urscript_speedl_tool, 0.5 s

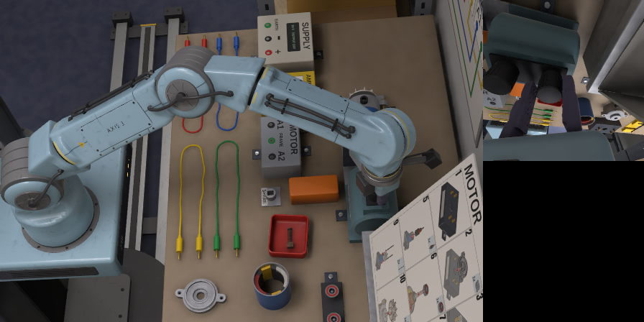R 104 1289 710, 0 100 -1, 44 -1 -90, 34. Camera 1434, -10 84 53, 99 11 0

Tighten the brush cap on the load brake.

speedl(in_tool([0.028, -0.016, 0.000, 0.00, 0.00, -2.11]), a=5)
rq_move(134)
